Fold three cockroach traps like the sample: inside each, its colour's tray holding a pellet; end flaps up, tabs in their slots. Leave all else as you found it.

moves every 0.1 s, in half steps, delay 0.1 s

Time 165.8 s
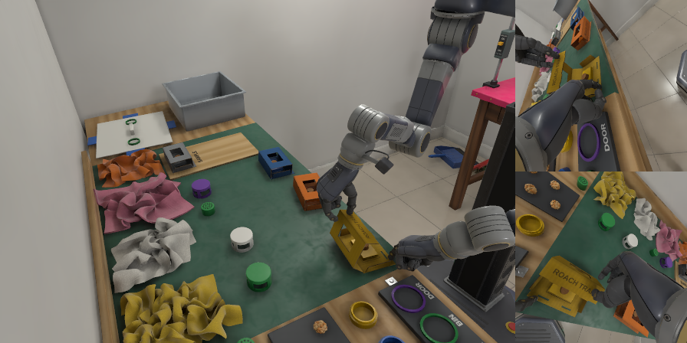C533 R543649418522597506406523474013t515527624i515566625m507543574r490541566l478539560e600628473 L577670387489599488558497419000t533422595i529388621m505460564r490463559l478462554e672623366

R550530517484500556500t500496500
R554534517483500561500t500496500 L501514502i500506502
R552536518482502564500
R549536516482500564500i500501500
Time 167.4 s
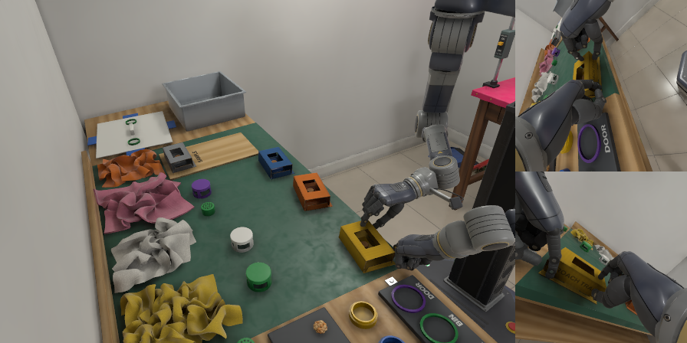C533 R562663424444582485421442478013t516527624i515566625m507544569r491541561l479540555e633641514 L577670387489599489558497419000t533422595i529389621m505460564r490463559l478462554e671623366

R499502503501500497500i500503501m499500502r499500502l500500502
Ri500503501m499500502r499500502l500500502 Li500508503
R498500501m500500502
Rm500500502r500500502l500500502
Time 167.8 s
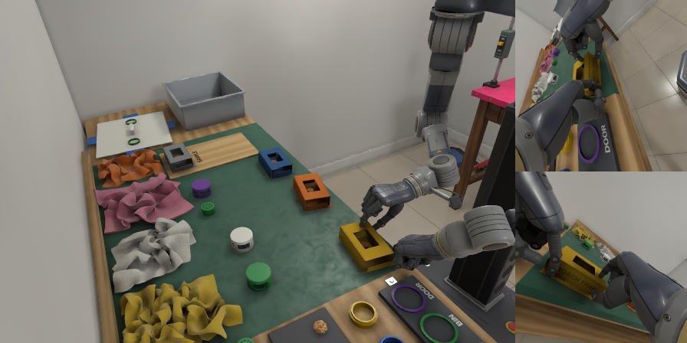C533 R562663424446583485420444478017t515525624i515570626m506544572r490541564l478540558e633641514 L577670387489599489558497419000t533422595i529389621m505460564r490463559l478462554e671623366

Rm500500502
Rm500500502l501500501
Rr500499501
R498502501
Ri499499500 Li500509502
hold
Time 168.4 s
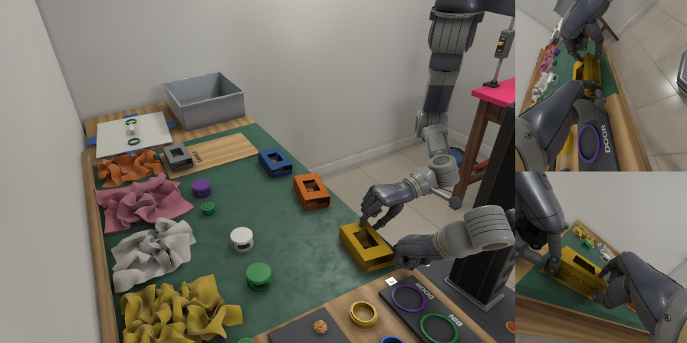C533 R562664424446583485420444478017t515525624i515571626m506543574r490540566l479540560e633641514 L577670387489599489558497419000t533422595i529390621m505460564r490463559l478462554e671623366

hold
R502500503t500495500i500503499 L499502505i500509503
R505500504i500504499 L496488509i500510503
R506494503i500504499 L497476506i500509503
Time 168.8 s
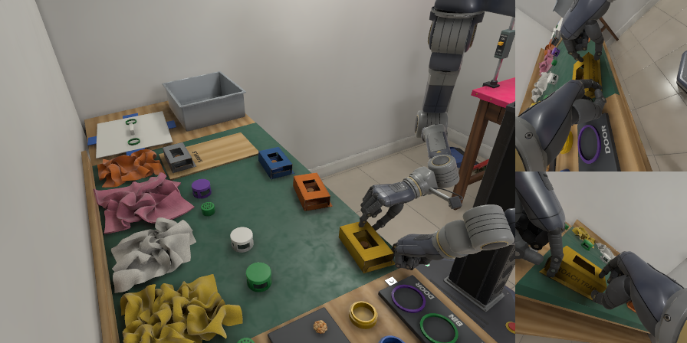C533 R562664424446583485420444478018t515524624i515571626m506543574r490540566l479540560e633641514 L577670388490599488558496419000t533422595i529391621m505460564r490463559l478462554e671623366

R509482504i500503500 L500464504i500502501e490482483
R512466505i500500501 L507452505i500494499
R509452504t500494501i500505501 L514442504501500502500i500491498
R506446503499500503500t500486500i500512500 L513438502516502504500i500493498
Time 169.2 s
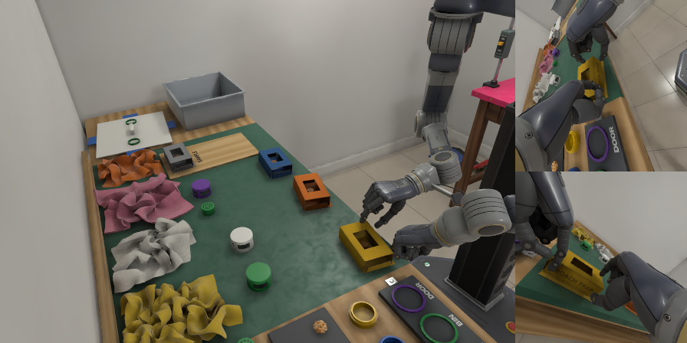C533 R564660424446583485420444478024t515520624i515575625m506543574r490540566l479540560e633641515 L577662388491599485558493419000t533422595i529397624m505460564r490463559l478462554e669620363

R509444504499500505500t500485500i500514500 L512438500530502508500
R519450509499500505500 L521444504536502509500
R532456516499500505500 L534450510538504510500
R540464521497500506500 L540456513538504510500
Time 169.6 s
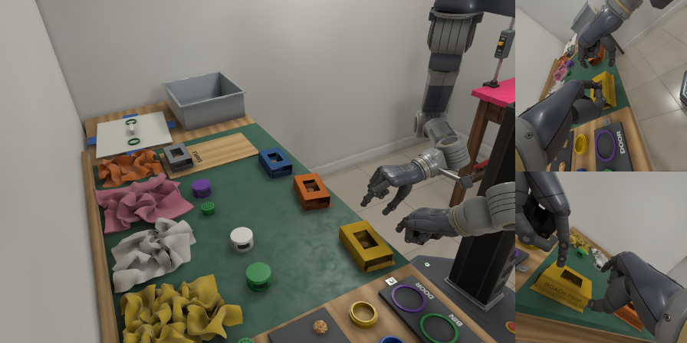C533 R566648425444581484422442478045t515506624i515588626m506544574r490540566l479540560e633641515 L580649389486599504557511419000t533422595i529390622m505460564r490463559l478462554e673621363

R540470521497500506500 L538464513536502509500
R524482514 L524478509521502504500e520510511
Le506498499
L500500500500500500500
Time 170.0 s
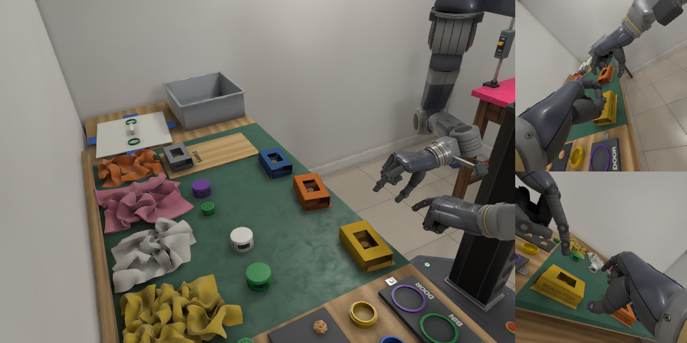C533 R573642429441579483424438479048t515504624i515589626m506544574r490540566l479540560e634640519 L587641393480594528554534423000t533422595i529390622m505460564r490463559l478462554e680625367

L498502501
L501500502
hold
hold
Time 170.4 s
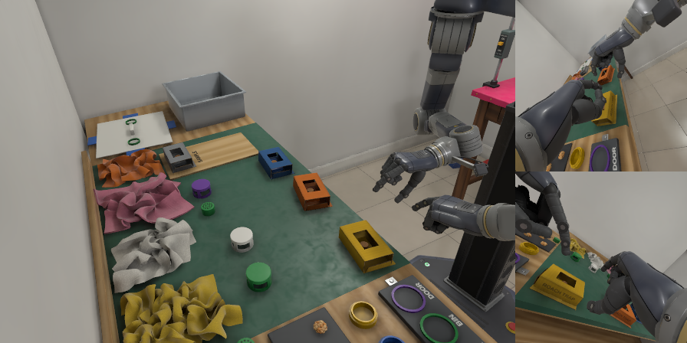C533 R573642429441579483424438479048t515504624i515589626m506544574r490540566l479540560e634640519 L587641392480594528554534423000t533422595i529390622m505460564r490463559l478462554e680625367

R504498502 L502500503
hold
hold
R503500501
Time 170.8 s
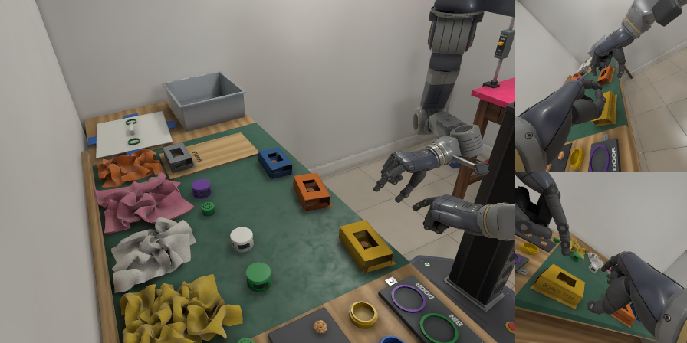C533 R573642429441579483424438479048t515504624i515589626m506544574r490540566l479540560e634640519 L587642393480594528554534423000t533422595i529390622m505460564r490463559l478462554e680625367

hold
hold
hold
hold
hold
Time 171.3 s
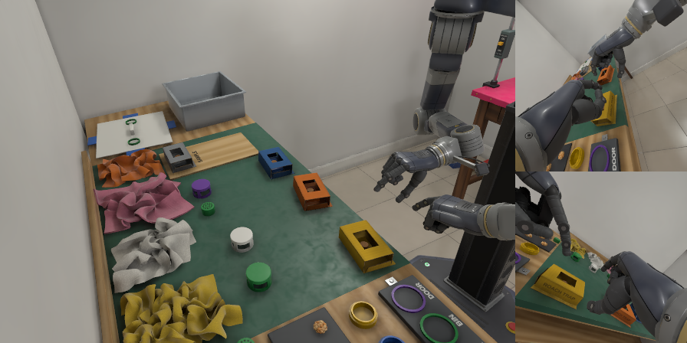C533 R574642429441579483424438479048t515504624i515589626m506544574r490540566l479540560e634640519 L587642393480594528554534423000t533422595i529390622m505460564r490463559l478462554e680625367

hold
hold
hold
hold
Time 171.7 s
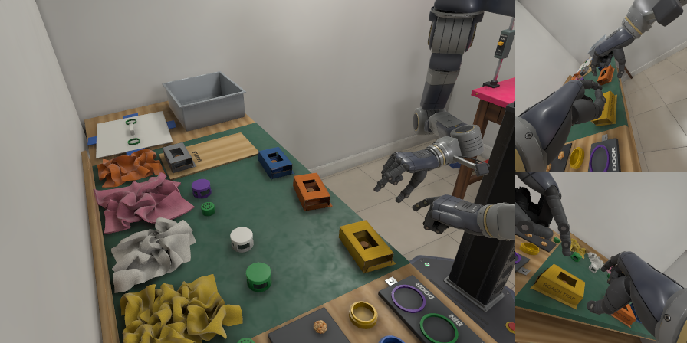C533 R574642429441579483424438479048t515504624i515589626m506544574r490540566l479540560e634640519 L587642393480594528554534423000t533422595i529390622m505460564r490463559l478462554e680625367

done
